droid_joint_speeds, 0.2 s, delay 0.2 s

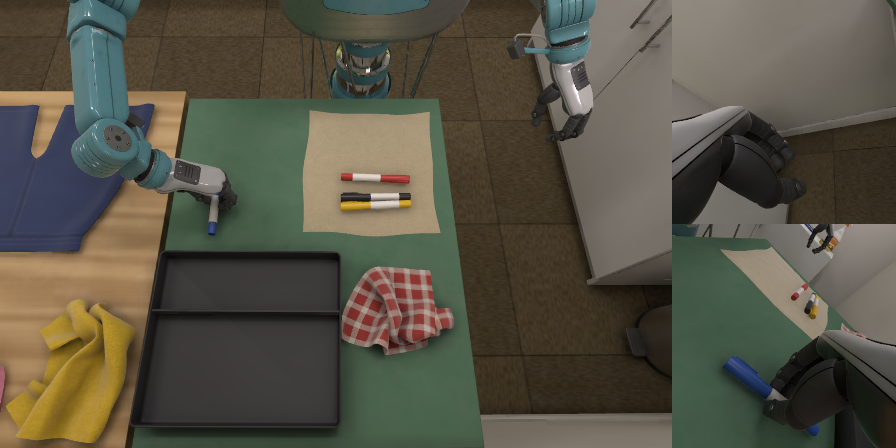R joints 38 47 -37 76 92 -76 -82, 462 -309 16, 0 0 -100, 4 100 0, 12, tips 15 30 124, 21 56 125, 4 57 125. L joints -15 18 4 141 -5 -88 43, 339 330 66, 2 -3 -100, -82 -58 0, 25, tips 15 -27 125, 22 -66 125, 5 -67 126. Torso joints 289. Base. Camera 795 -90 699, -38 1 -93, 2 100 1

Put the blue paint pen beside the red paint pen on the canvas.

[0.05, 0.12, 0.06, 0.24, 0.05, -0.10, 0.21, 1.00, 0.000, 0.000, 0.000, 0.000, 0.000, 0.000, 0.000, 0.000, 0.000, 0.00, 0.00, 0.00, 0.00, 0.00, 0.00, 0.00, 0.74, 0.000, 0.000, 0.000, 0.000, 0.000, 0.000, 0.000, 0.000, 0.000, 0.000, 0.000, 0.000, 0.00]
